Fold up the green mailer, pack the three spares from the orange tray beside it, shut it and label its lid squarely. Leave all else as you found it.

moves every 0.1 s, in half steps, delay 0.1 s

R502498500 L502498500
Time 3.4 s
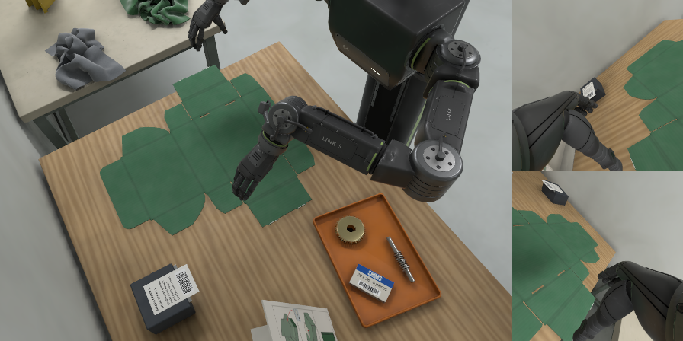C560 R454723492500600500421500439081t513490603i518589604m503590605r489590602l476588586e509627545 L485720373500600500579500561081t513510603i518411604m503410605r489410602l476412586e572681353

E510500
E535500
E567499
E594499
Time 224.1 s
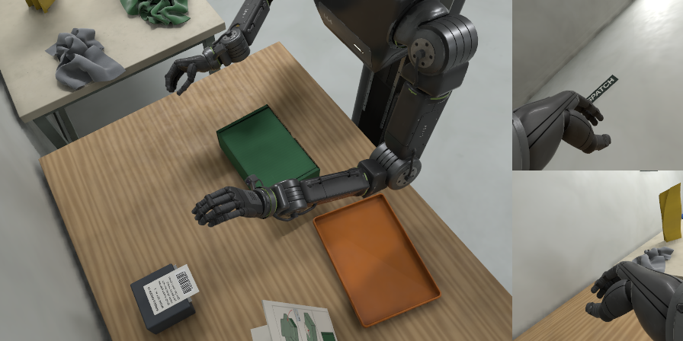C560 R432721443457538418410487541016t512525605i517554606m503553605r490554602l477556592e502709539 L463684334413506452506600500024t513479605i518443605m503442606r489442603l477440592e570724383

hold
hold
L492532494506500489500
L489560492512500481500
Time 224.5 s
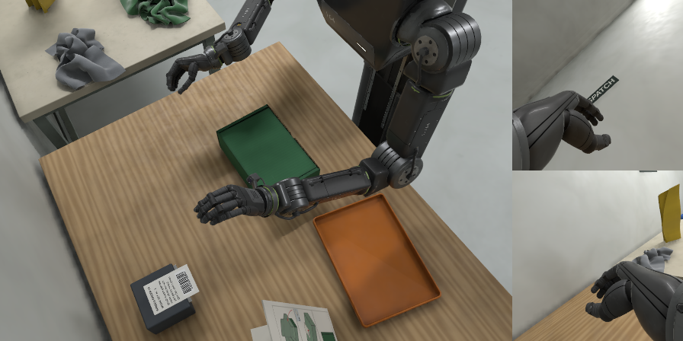C560 R433720444457537418410486541016t512525605i517554606m503553605r490554602l477556592e502710539 L464683335413505452506600500024t513479605i518443605m503442606r489442603l477440592e570724382

L486592489517500470500
L481610486522500464500
L476624485526500459500
L473630482527500458500
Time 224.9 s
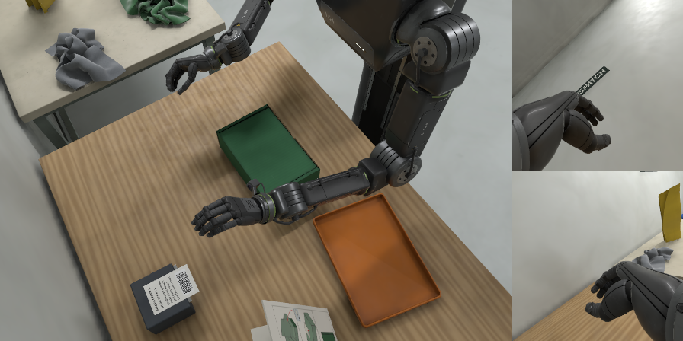C560 R433720444457538418410487541016t512525605i517554606m503553605r490554602l477556592e502710539 L462694333414518453517598506024t513479605i518443605m503442606r489442603l477440592e570724384

L473630482525500456500
L475628484525500456500
L478614486523500462500
L482596487520500467500
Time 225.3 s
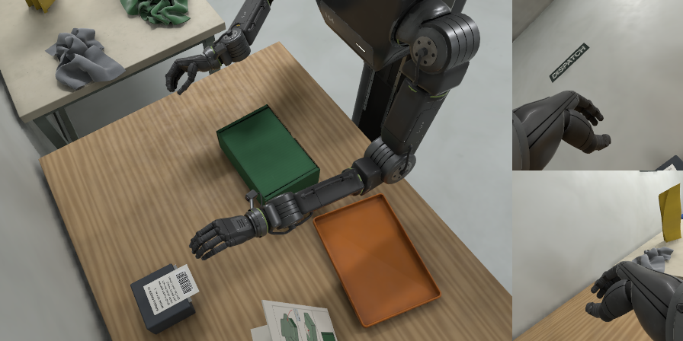C560 R433720444457538418410487541016t512525605i517554606m503553605r490554602l477556592e502710539 L457718330422547458542588521024t513479605i518443605m503442606r489442603l477440592e567724386

L489564492514500478500
hold
hold
hold
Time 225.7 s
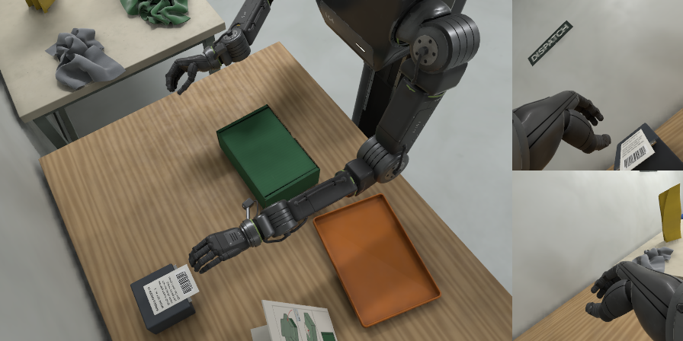C560 R433720444457538418410487541016t512525605i517554606m503553605r490554602l477556592e502710539 L454732328430561463554579529024t513479605i518443605m503442606r489442603l477440592e563723387

hold
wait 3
L504498498
hold
hold
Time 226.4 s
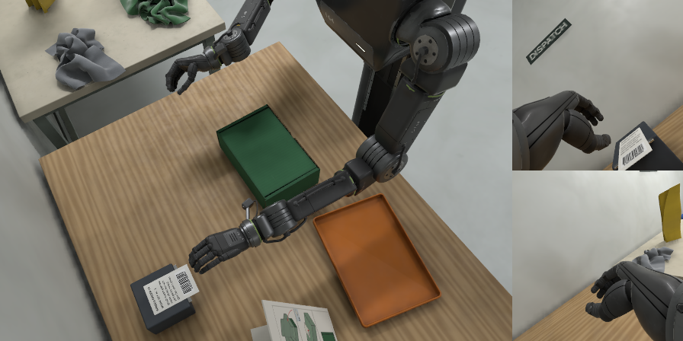C560 R433720444457538418410487541016t512525605i517554606m503553605r490554602l477556592e502710539 L454732328430562463554579529024t513479605i518443605m503442606r489442603l477440592e563723387

hold
hold
L500528500495500506500
L498558499493500512500
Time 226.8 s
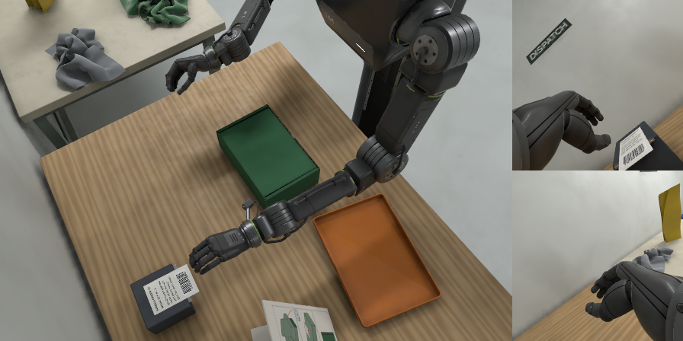C560 R433720444457538418410487541016t512525605i517554606m503553605r490554602l477556592e502710539 L454732328430561463554579529024t513479605i518443605m503442606r489442603l477440592e563723387

L497588498490500520500
L498600493489500522500
L496588489490500520500
L488562486492500514500
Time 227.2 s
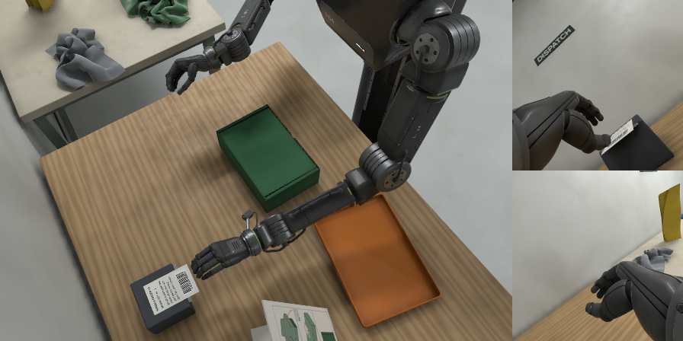C560 R433720444457538418410487541016t512525605i517554606m503553605r490554602l477556592e502710539 L453745328425552460545586525024t513479605i518443605m503442606r489442603l477440592e563721380

L480534483
L473516482
L469506482
L468502483
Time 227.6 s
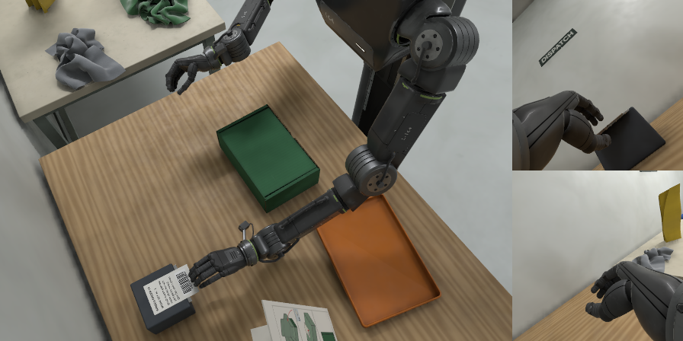C560 R433720444457538418410487541016t512525605i517554606m503553605r490554602l477556592e502710539 L449752325422547459541588522024t513479605i518443605m503442606r489442603l477440592e553716375

L477500488
hold
hold
hold
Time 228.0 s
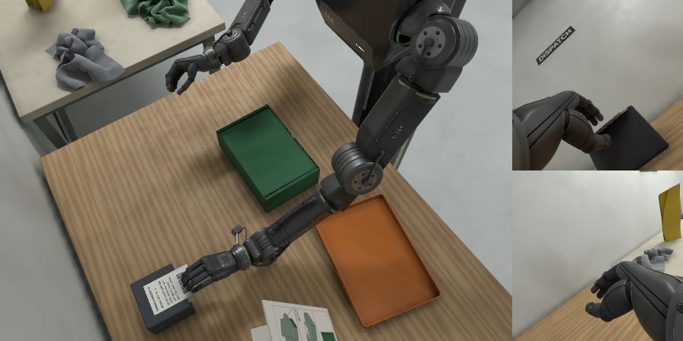C560 R433720444457538418410487541016t512525605i517554606m503553605r490554602l477556592e502710539 L445752323422547459541588522024t513479605i518443605m503442606r489442603l477440592e545711373

hold
hold
Rt500495500i500505500m500505500r500505500l500505500 Lt500494500i500505500m500506500r500506500l500505500
Rt500490500i500510500m500511500r500510500l500510500
Rt500485500i500515500m500515500r500514500l500513500 Lt500495500i500506500m500506500r500506500l500505500
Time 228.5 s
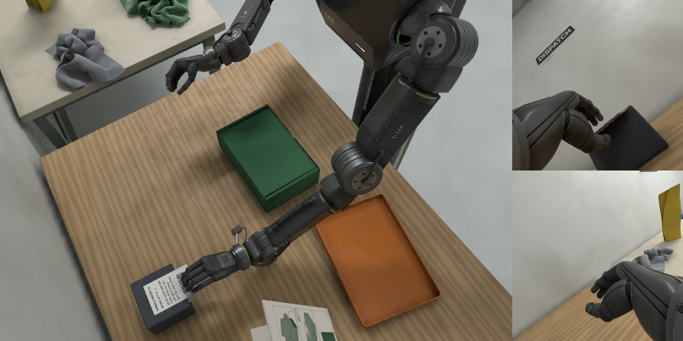C560 R433720444457538418410487541018t512524605i518555606m503554605r490555602l477557592e502710539 L445752323422547459542588523021t513478605i518444606m503444606r489443603l477441592e544711373

Rt500483500i500517500m500517500r500514501l500514500 Lt500495500i500506500m500506500r500506499l500505500
Rt500482500i500517500m500517500r500516500l500513498 Lt500495500i500506500m500506500r500506500l500505500
Rr500513500l500508498 Lt500495500i500506500m500506500r500506500l500505500
Rl500506498 Lt500495500i500506500m500506500r500505500l500505500
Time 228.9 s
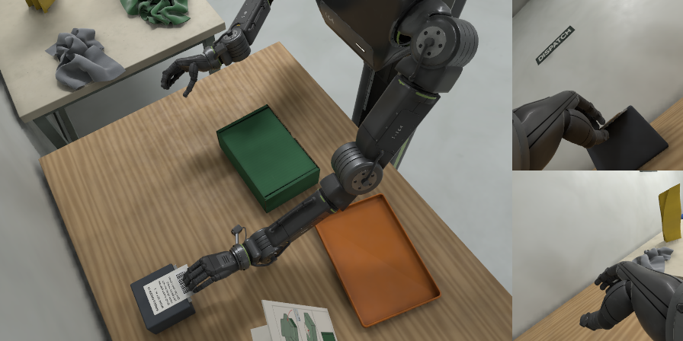C560 R433720444457538418410487541052t512508605i518572606m503572606r490570603l477574592e502710539 L445752323422547459542588523008t513471605i518450606m503451606r489450602l477447592e544711373

Lt500495500i500504500m500501499r500505500l500505500
R502498497504496501500 L502492501498500503500t500497499i500504499m500503499r500505500l500507500
R503500490512488501500 L498482499494500511500t501491496i499506497m500504497r500503499l500507500
R503500482520478500500 L495470496491500516500t501486494i499509496m500505498r501504498
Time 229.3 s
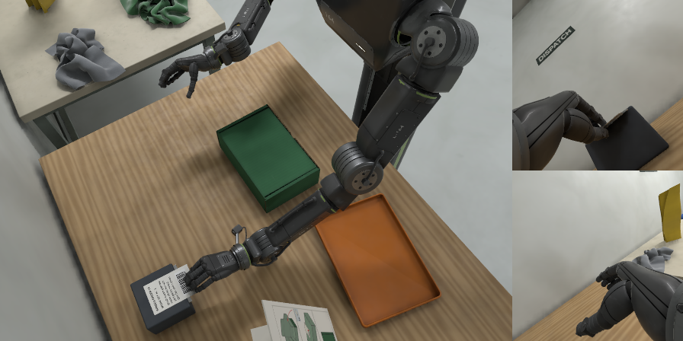C560 R433720444457538418410486541070t512498605i518580606m503580605r490581602l477580590e502709539 L446752323422547458541588522002t513469605i518454606m503454606r489456603l477455592e544711373

R504500478527472500500 L494460495490500520500t501485494i499508496m501504498r501504498
R504500475532468501500 L494456495491500518500
R505500474533466502500 L491454496491500518500r501502499
R503500472535464504500 L489456494492500517500i500508497
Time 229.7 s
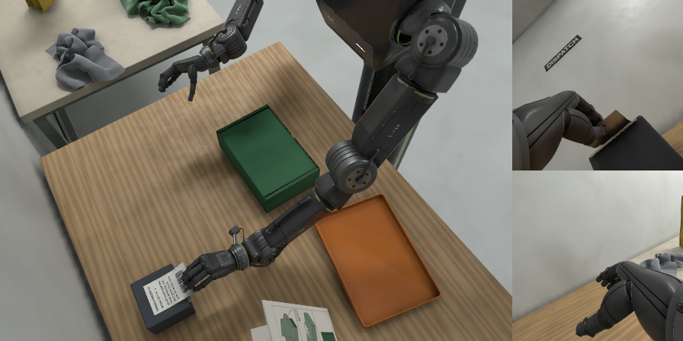C560 R434721440468548419405481526070t512498605i518580606m503580605r490581602l477581590e495705541 L444746322418537456533593517000t513465604i517456605m504456605r490460602l477460592e540708373

R506498472536462502500 L489454494491500516500t501489496m500504498e443452500
R505500474536462502500 L492454494492500514500e470472497
R506498472534464501500 L494452495493500512500e506500492
R506500472534464501500 L497452498494500511500e536524489
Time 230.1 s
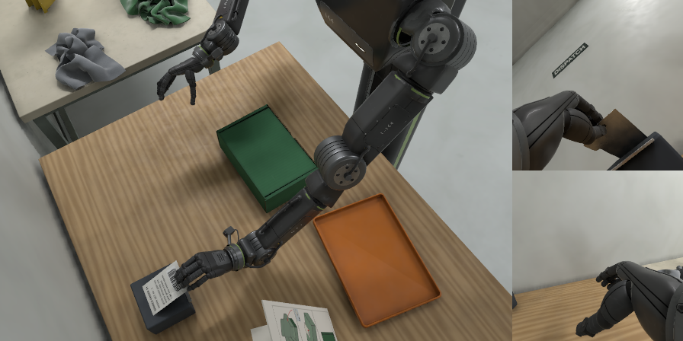C560 R435722436483564425403477503070t512498605i518580606m503581605r490581602l477581590e484697541 L442739321415528455525596513000t513465604i518456605m504456605r490460601l477460592e534703372

R507498470534464501500 L500452503e550532490
R506500469534464501500 L506454509498500506500e556536492
R506500469536464502500 L507454520498502506500e557536498
R506500469536464502500 L512450541499504504500e565544506
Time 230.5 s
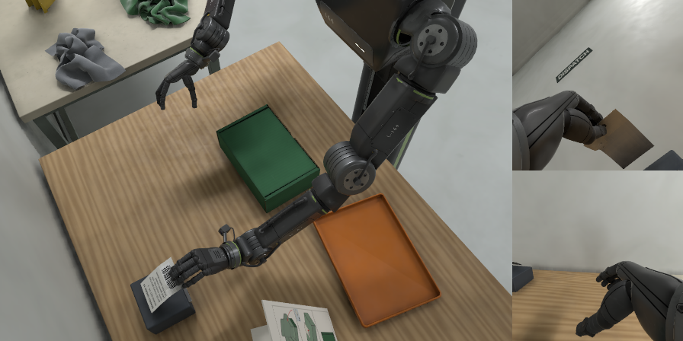C560 R436723431496577436405478479070t512498605i518580606m503581605r490581602l477581590e475690538 L441732321414523454520597511000t513464604i518456605m504456605r490460601l477460592e541707371

R506500469536462502500 L515440566498506503500e576552522
R507500468534462501500 L523434592499510502500
R508500469534464501500 L528438613499512502500
R508500469534464501500 L530450627499512502500
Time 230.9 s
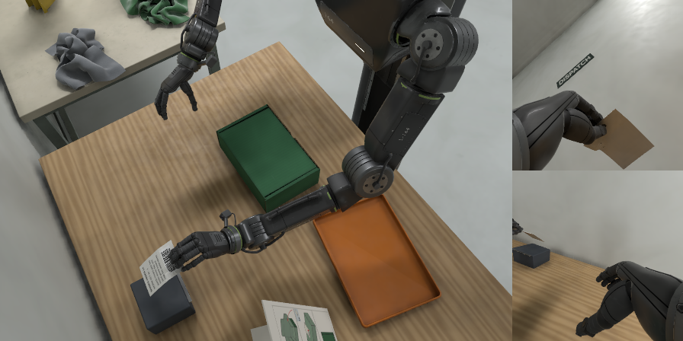C560 R436724427505587451411482459070t512498605i518580606m503581605r490581602l477581590e468685532 L442725328413522456519598510000t513465604i518456605m504456605r490460601l477460592e553716374

R507500468533464502500 L529464634499514502500
R507502468533464502500 L530474637499514502500
R508502466535464504500 L530480640500514503500
R510502467536464502500 L530486640500514503500
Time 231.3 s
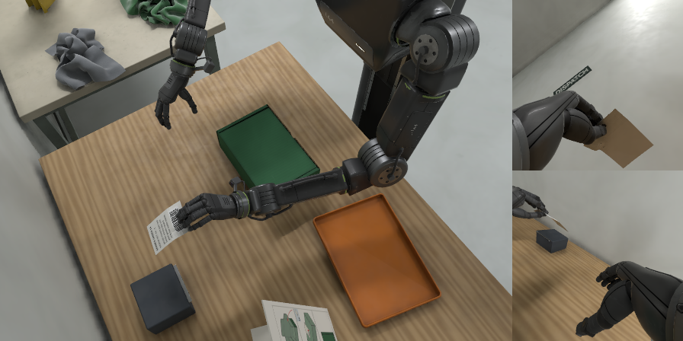C560 R437725422513595473423493437070t512498605i518580606m503581605r490581602l477581590e462683524 L447716351410522462520598508000t513464604i518456605m504456605r490460601l477460592e563723385

R510502467536464502500 L529488642500514503500
R510502467534464501500 L526490632499512502500
R509502464533464502500 L524492618499512502500
R510502467532466501500 L518494589
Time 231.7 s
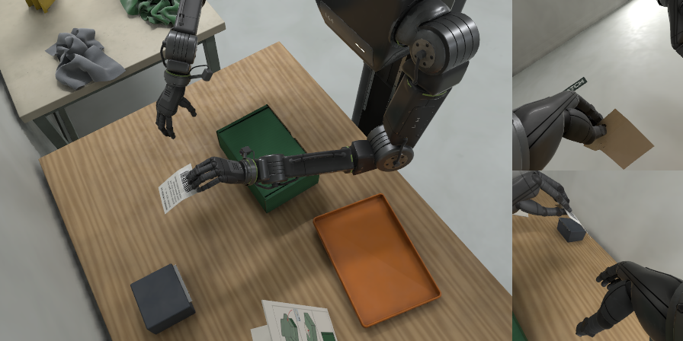C560 R439726418515599495437506422070t512498605i518580606m503581605r490581602l477581590e457680513 L451714374408522469520598507000t513464604i518456605m504456605r490460601l477460592e570727397

R509502472529470502500e482480431 L510496553
R508500479523478502500
R505498486513486502500
L503500502
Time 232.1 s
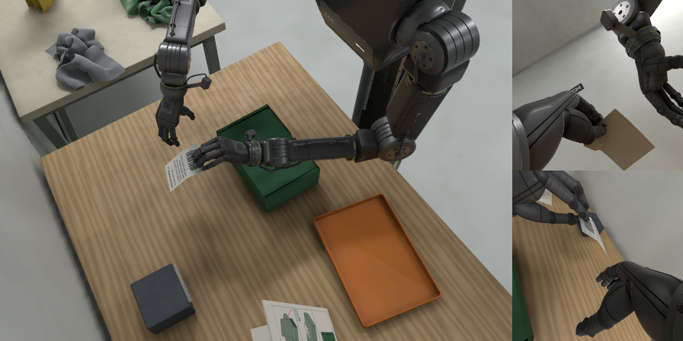C560 R440726414514598514451519415070t512498605i518580606m503581605r490581602l477581590e454678502 L453714385406521472520598506000t513464604i518456605m504456605r490460601l477460592e573727403

L503498502500502500500
hold
hold
hold
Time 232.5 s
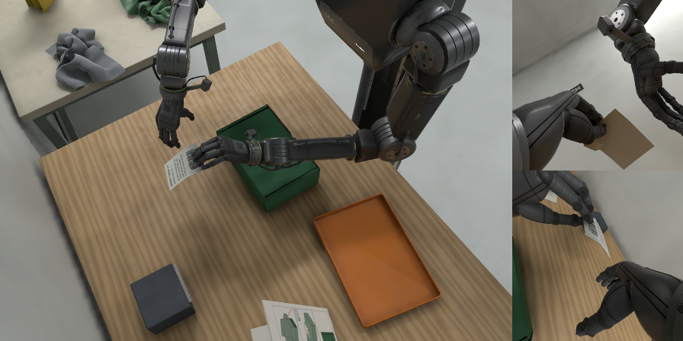C560 R440726413513598517454521414070t512498605i518580606m503581605r490581602l477581590e454677500 L453714385406521472520598506000t513464604i518456605m504456605r490460601l477460592e573727403

B494497504
B484491512
B472484520
L508494509 B462477526
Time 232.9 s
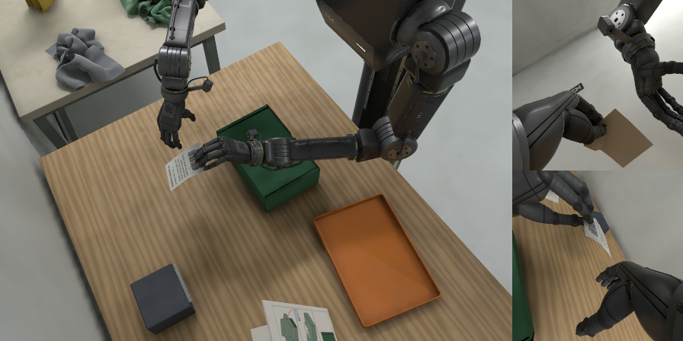C560 R442727413513598517455521413070t512498605i518580606m503581605r490581602l477581590e455677502 L455714385407522471521598507000t513464604i518456605m504456605r490460601l477460592e576728406

B454472532
B449469537
R499502501 B447468539
B447468539
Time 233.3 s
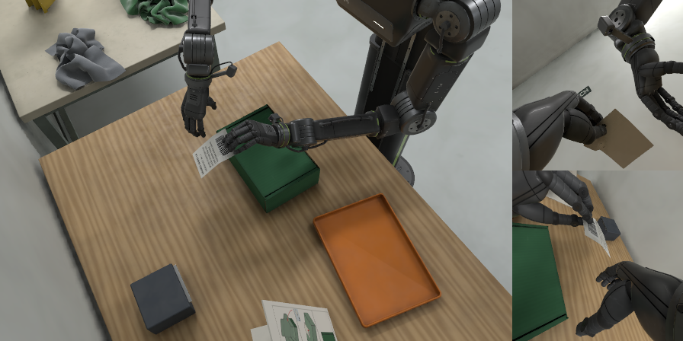C560 R457726422511598518463521409070t512498605i518580606m503581605r490581602l477581590e461677511 L473713396410521463519598508000t513464604i518456605m504456605r490460601l477460592e591728426

B449469537
B453472533
B460476528
B470482522
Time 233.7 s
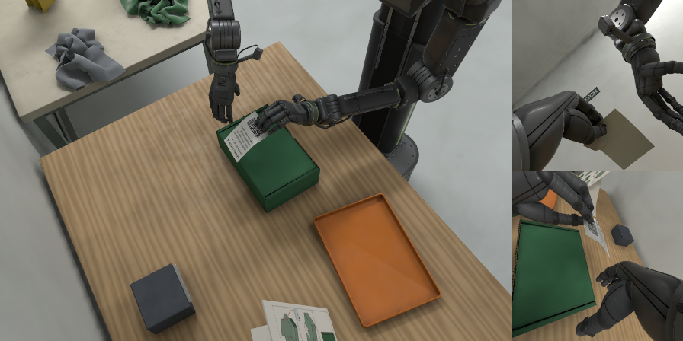C560 R473726433509598519473521406070t512498605i518580606m503581605r490581602l477581590e468677521 L492713409414521453519598510000t513464604i518456605m504456605r490460601l477460592e605727452

B481488514
B492495506
hold
hold
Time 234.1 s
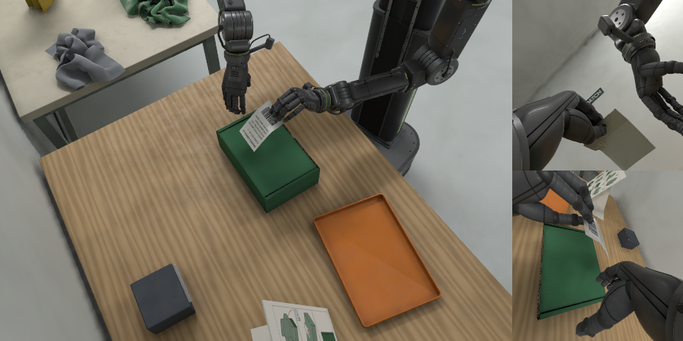C560 R479726439508598519478520405070t512498605i518580606m503581605r490581602l477581590e470677526 L499713415417521449518598511000t513464604i518456605m504456605r490460601l477460592e610727463

hold
hold
hold
hold
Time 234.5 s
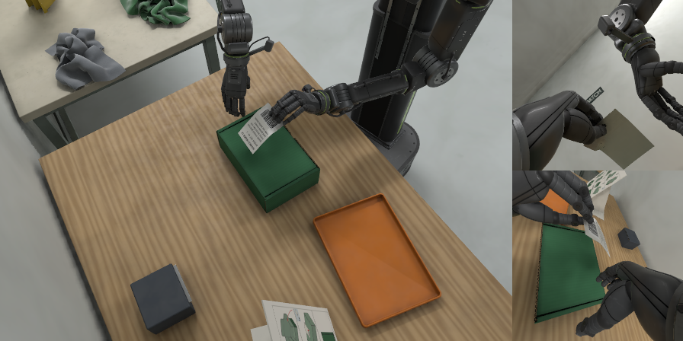C560 R479726437508598519478521405070t512498605i518580606m503581605r490581602l477581590e470677526 L499714414417521449518598511000t513464604i518456605m504456605r490460601l477460592e610727463

hold
hold
R503498500
hold
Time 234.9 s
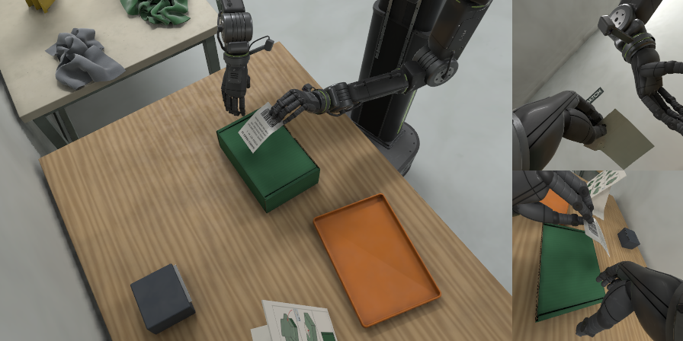C560 R479726438508598519478521405070t512498605i518580606m503581605r490581602l477581590e470677526 L499714414417521449518598511000t513464604i518456605m504456605r490460601l477460592e610727463

hold
hold
hold
L503530500
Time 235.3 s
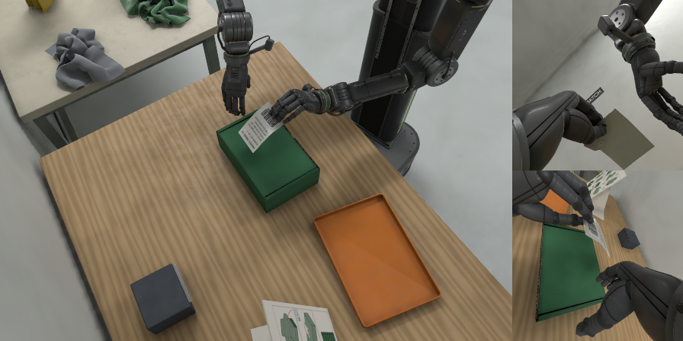C560 R479726438508598519478521405070t512498605i518580606m503581605r490581602l477581590e470677526 L499714415417521449518598511000t513464604i518456605m504456605r490460601l477460592e610727463

L504560502
L505588504
L505596504
L505588504t502489496i499509496m500503499
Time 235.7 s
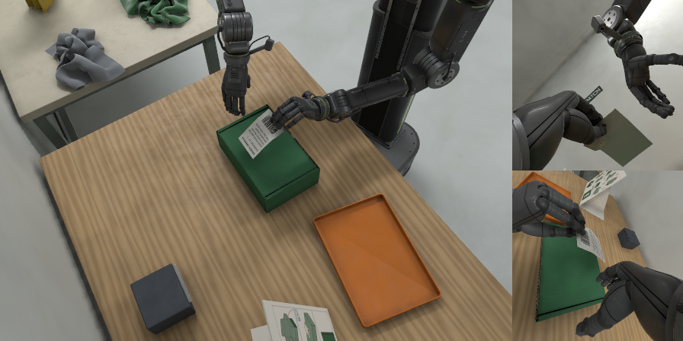C560 R479726438508598519478521405070t512498605i518580606m503581605r490581602l477581590e470677526 L499721415417521449518598511000t513464604i518456605m504456605r490460601l477460592e611727461

L505576504
L505564504
L508560504
L509558505
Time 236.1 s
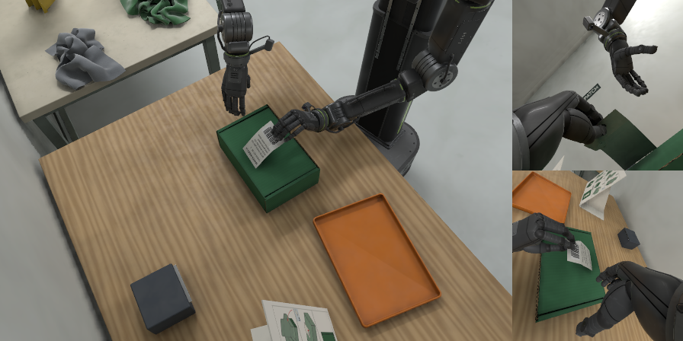C560 R479726438508598519478521405070t512498605i518580606m503581605r490581602l477581590e470677526 L499736415417521449518598511000t513464604i518456605m504455606r490460601l477460592e609727458

L512552506
L509536505
hold
L504506502
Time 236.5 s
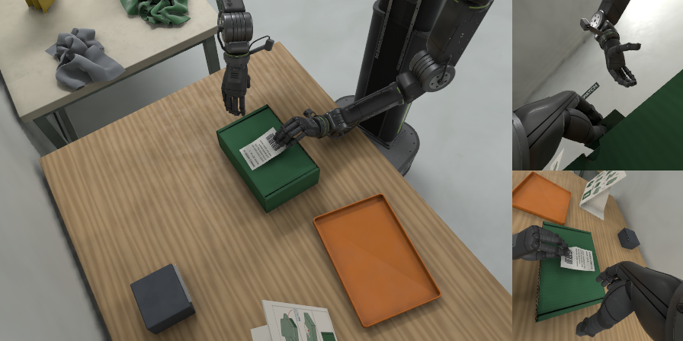C560 R479726438508598519478521405070t512498605i518580606m503581605r490581602l477581590e470677526 L501744416417521449518598511000t513465604i518456605m504455606r490460601l477460592e607727457

hold
hold
R509508475 L505500504500498500500
R515518451 L506500508500494500500
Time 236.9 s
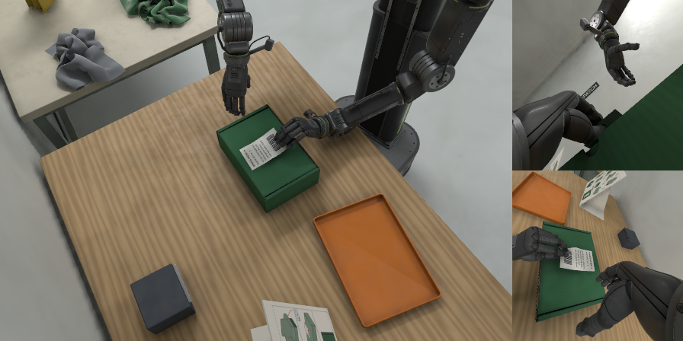C560 R479726438508598519478521405070t512498605i518580606m503581605r490581602l477581590e470677526 L501744416417521449518598511000t513465604i518456605m504455606r490460601l477460592e607727457

R523530422 L507498509500492500500
R527536405 L507498509500492500500
R529540404
R526540413
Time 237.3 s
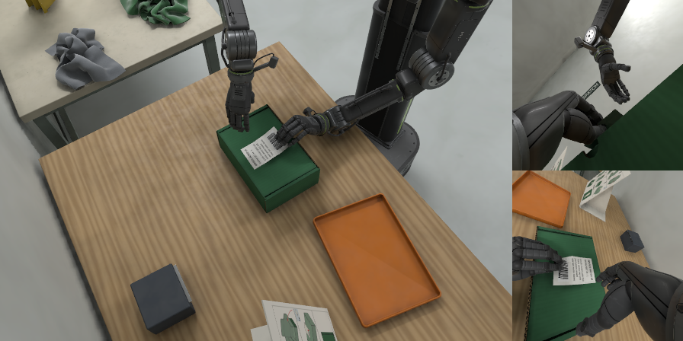C560 R482730428508598520478521405070t512498605i518580606m503581605r490581602l477581590e473680516 L502744417419521446518598511000t513465604i518456605m504455606r490460601l477460592e607727460

R522540437
R516538459
R510528480
hold
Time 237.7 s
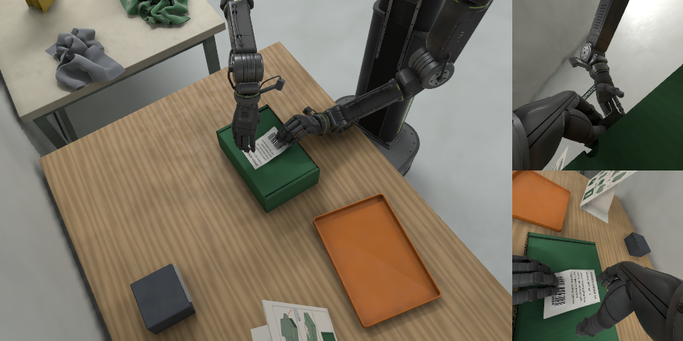C560 R485738415508598520478521405070t512498605i518580606m503581605r490581602l477581590e480682504 L502744417419521445518598512000t513465604i518456605m504455606r490460601l477460592e607727461

hold
hold
hold
R506512501
R507524499
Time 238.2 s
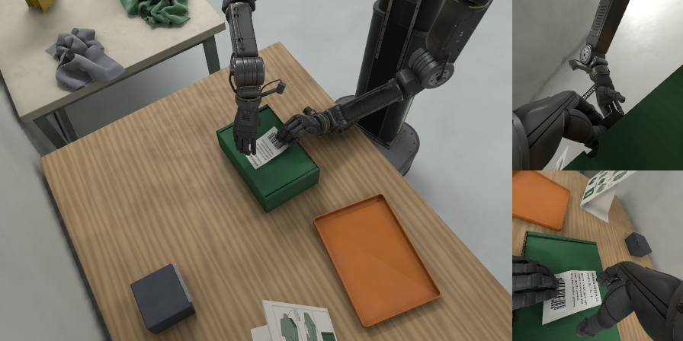C560 R485739414508598519478521405070t512498605i518580606m503581605r490581602l477581590e481683503 L502744418419521445518598512000t513465604i518456605m504455606r490460601l477460592e607727461

R508532497 L500498500
R506530498
R507524502 Lt502490496m500504498
R511518507 L500498500
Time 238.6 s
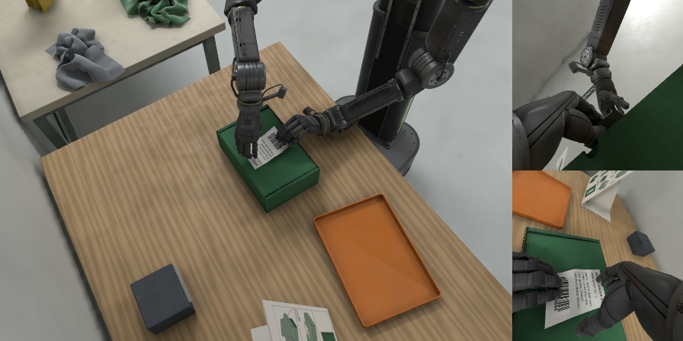C560 R486744414508598519478521405070t512498605i518580606m503581605r490581602l477581590e483685502 L502744417419521445518598512000t513465604i518456605m504455606r490460601l477460592e607727461

R516510511 L500498500
R521506514 L499498498
R526506518 L497500500
R526504518e495500509
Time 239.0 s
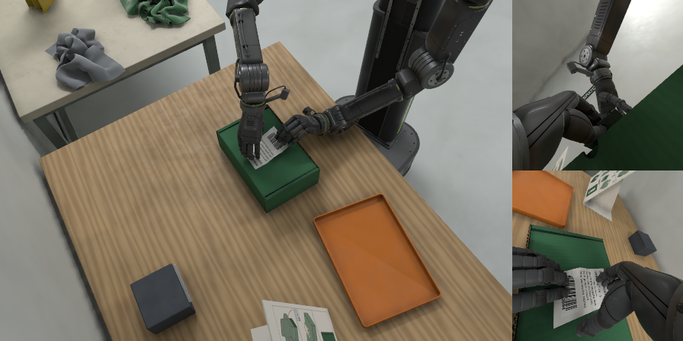C560 R488745415507598519478520405070t512498605i518580606m503581605r490581602l477581590e483686503 L502744417419521445518598512000t513465604i518456605m503456606r490460601l477460592e607727461

R526504518m501499501 L497500500
R525504516
R518504514m502499501 L498500497
hold
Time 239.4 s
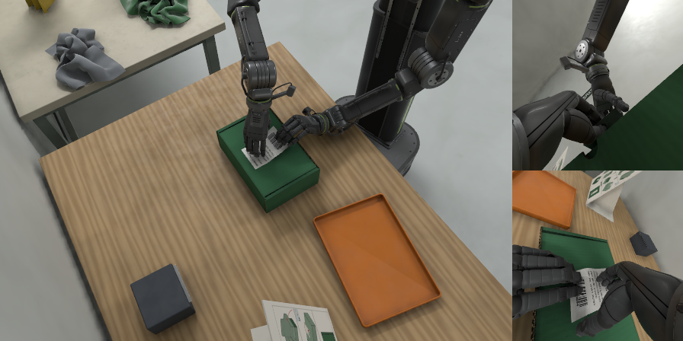C560 R492746417507598518478519405071t512498605i517582605m503581605r490581602l477581590e482687505 L501744417419521445518598512000t513465604i518456605m503456605r490460601l477460592e606727460

Ri501497500m501499500
Ri501496500m501498500
hold
Ri502495501m501497500
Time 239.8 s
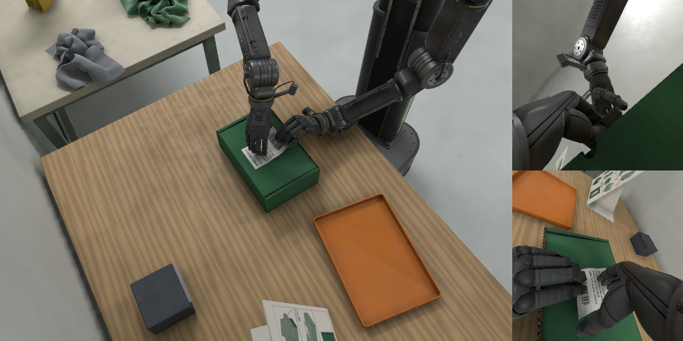C560 R493745418507598518477519405072t512498605i517583605m503582605r490581602l477581590e482687506 L501744417419521445518598512000t513465604i518456605m503456605r490459601l477460592e606727460

Lt500495498i499504498m500502499
Rm501497500 L500498500t500499500i500501500m500501500r500501500
Ri502495501 L500496500t500501500i500499500m500499500r500499500l500499500
Ri501494501 L500494500t500502500i500499500m500498500r500498500l500498500
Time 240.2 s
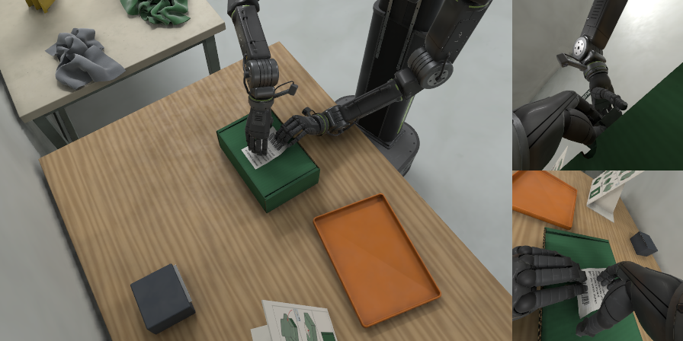C560 R493746418507598518477519405071t512498605i517582605m504580605r490581602l477581590e482687506 L501744417419521445518598512000t513465604i518456605m503455606r490459602l477460592e606727460

L500492500t500502500i500498500m500497500r500497500l501498500
Rm500499501 L500492500t500502500i500497500m500497500r500497500l500497500
Rm499500501 L503492500t499509500i500491500m500491500r500493499l500488500
L503492500t499516500i500486500m500487500r500484500l501477499
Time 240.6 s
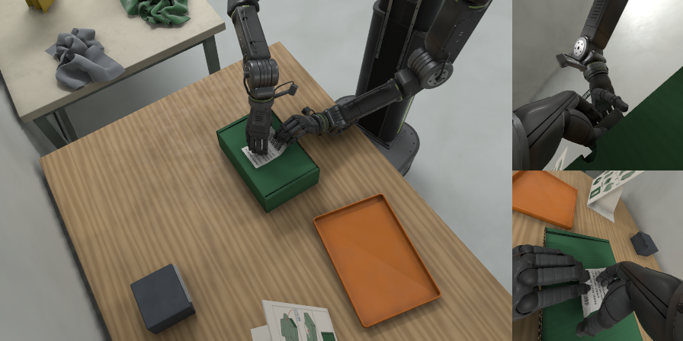C560 R493746418508598518478520405069t512498605i518580605m504579605r490581602l477581590e482687506 L501744417419521445518598512003t514469604i518454605m503453606r490456602l477457592e606727460

Ri500501500m499501500 L503492500t498518499i500487500m500488500l500484500
Ri499503500 L503494500t498515499r500490501l501492499
Ri499503500 L500494500t498512499r500495500l500498500
Rm500501501
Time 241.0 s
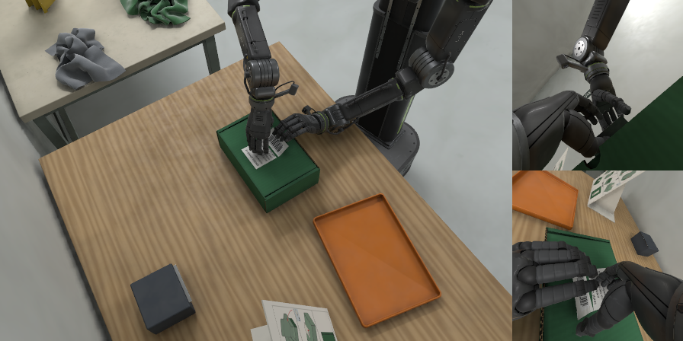C560 R493746418508598519478520405069t512498605i518578606m504580605r490581602l477581590e482687506 L501742417419521445518598512033t514485604i518439605m503439606r490441602l477438592e607727461

Ri500501500 L503498500t497507500
Rm499501501 L508500504t497505500
L513500507t497504500
Rm499502501 L519500511
